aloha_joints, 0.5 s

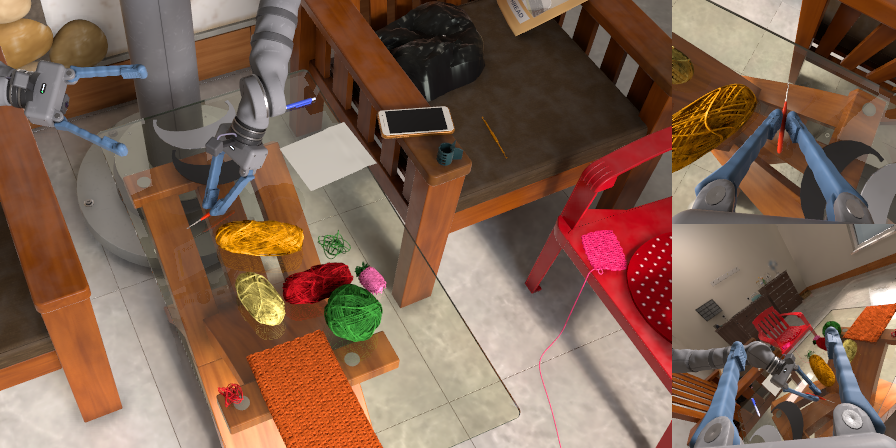R joints -21 47 -8 104 -41 38 -101, 454 -257 331, 68 73 -7, 66 -65 -39, 124. L joints 33 -7 -59 38 -137 49 -69, 490 -139 34, 8 -51 -86, -99 -14 -1, 6. Camera 1523 -622 1465, -48 37 -80, 56 83 4
[0.576, -0.114, -1.038, 0.657, -2.388, 0.854, -1.205, 0.05, -0.364, 0.815, -0.137, 1.810, -0.712, 0.670, -1.761, 1.00]

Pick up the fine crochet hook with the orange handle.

[0.548, -0.021, -1.046, 0.876, -2.486, 0.955, -1.105, 0.06, -0.364, 0.815, -0.136, 1.811, -0.712, 0.669, -1.761, 1.00]
